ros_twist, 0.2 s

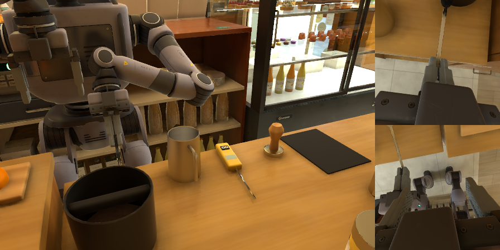R 432 -52 1026, 0 0 -100, 0 -100 0, 94. L 427 55 881, 58 -3 -81, -4 -100 0, 7. Camera 1041 24 1221, -84 30 -46, 35 94 -3

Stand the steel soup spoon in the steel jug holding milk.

right_twist: {linear: {x: 0.000, y: 0.000, z: 0.000}, angular: {x: 0.00, y: 0.00, z: 0.00}}
right_gripper: {position: 0.094}
left_twist: {linear: {x: 0.007, y: 0.109, z: 0.203}, angular: {x: 0.06, y: 0.60, z: -0.31}}
left_gripper: {position: 0.000}
